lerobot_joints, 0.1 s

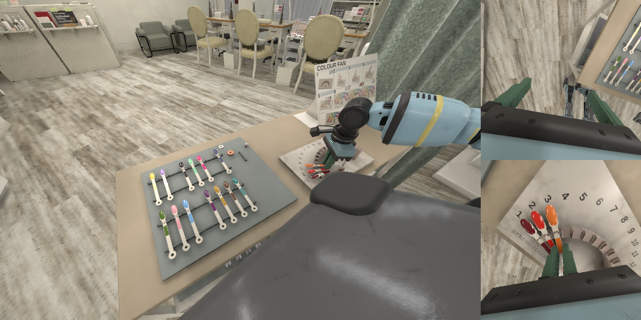R joints 116 104 -98 117 86 -79 -38, 316 -540 42, -2 0 -100, 78 -62 -2, 9. L joints 146 59 -85 114 -67 108 -120, 423 287 301, 0 0 -100, 0 -100 0, 110. Torso joints 345. Base. Head -37 47. Camera 198 -48 486, 54 -41 -73, -61 -79 0
{"right_j1.pos": 115.5, "right_j2.pos": 104.2, "right_j3.pos": -97.5, "right_j4.pos": 117.4, "right_j5.pos": 85.5, "right_j6.pos": -78.7, "right_j7.pos": -38.1, "right_grip.pos": 8, "left_j1.pos": 146.1, "left_j2.pos": 59.0, "left_j3.pos": -84.9, "left_j4.pos": 114.2, "left_j5.pos": -66.7, "left_j6.pos": 108.1, "left_j7.pos": -120.4, "left_grip.pos": 100, "t1.pos": 345.4, "forward.pos": 0.0, "left.pos": 0.0, "turn_left.pos": 0.0, "pan.pos": -37.4, "tilt.pos": 47.0}

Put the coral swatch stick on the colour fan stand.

{"right_j1.pos": 115.5, "right_j2.pos": 104.1, "right_j3.pos": -97.4, "right_j4.pos": 117.4, "right_j5.pos": 85.4, "right_j6.pos": -78.9, "right_j7.pos": -37.9, "right_grip.pos": 0, "left_j1.pos": 146.1, "left_j2.pos": 59.0, "left_j3.pos": -85.0, "left_j4.pos": 114.2, "left_j5.pos": -66.7, "left_j6.pos": 108.1, "left_j7.pos": -120.5, "left_grip.pos": 100, "t1.pos": 345.4, "forward.pos": 0.0, "left.pos": 0.2, "turn_left.pos": 0.0, "pan.pos": -37.3, "tilt.pos": 47.0}
